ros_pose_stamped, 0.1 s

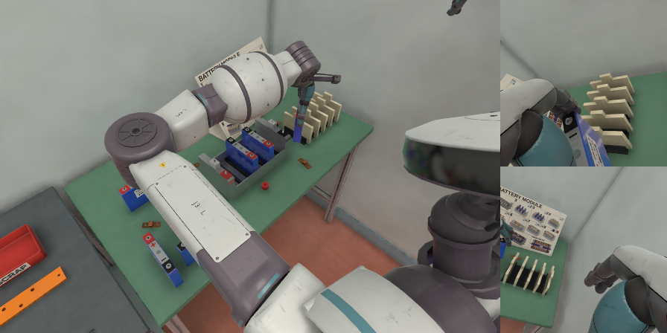R 477 -545 545, 0 0 -100, 100 0 0, 119, tips 21 -13 152, 30 130 154, 6 130 155. L 709 -207 252, 0 -2 -100, -75 66 -1, 119, tips 22 28 144, 31 -137 149, 7 -136 151. Base. Camera 101 331 850, 58 -32 -75, -50 -87 -2
right_pose: {position: {x: 0.4771, y: -0.5452, z: 0.5451}, orientation: {x: -0.707, y: -0.707, z: -0.001, w: 0.000}}
right_gripper: {position: 0.1190}
right_thumb: {thumb_x: 0.0213, thumb_y: -0.0135, thumb_z: 0.1519}
right_index: {index_x: 0.0299, index_y: 0.1296, index_z: 0.1536}
right_middle: {middle_x: 0.0057, middle_y: 0.1302, middle_z: 0.1545}
left_pose: {position: {x: 0.7091, y: -0.2067, z: 0.2519}, orientation: {x: 0.414, y: -0.910, z: 0.008, w: 0.002}}
left_gripper: {position: 0.1190}
left_thumb: {thumb_x: 0.0215, thumb_y: 0.0277, thumb_z: 0.1445}
left_index: {index_x: 0.0311, index_y: -0.1370, index_z: 0.1495}
left_middle: {middle_x: 0.0069, middle_y: -0.1363, middle_z: 0.1512}
base: {forward: 0.0000, left: 0.0000, turn_left: 0.000}

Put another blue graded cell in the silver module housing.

right_pose: {position: {x: 0.4762, y: -0.5449, z: 0.5459}, orientation: {x: -0.707, y: -0.707, z: 0.000, w: -0.001}}
right_thumb: {thumb_x: 0.0213, thumb_y: -0.0134, thumb_z: 0.1520}
left_pose: {position: {x: 0.7160, y: -0.1563, z: 0.2598}, orientation: {x: 0.488, y: -0.873, z: 0.006, w: -0.002}}
left_thumb: {thumb_x: 0.0189, thumb_y: 0.0109, thumb_z: 0.1497}
left_index: {index_x: 0.0299, index_y: -0.1107, index_z: 0.1561}
left_middle: {middle_x: 0.0069, middle_y: -0.1249, middle_z: 0.1530}
base: {forward: -0.0001, left: 0.0001, turn_left: 0.000}
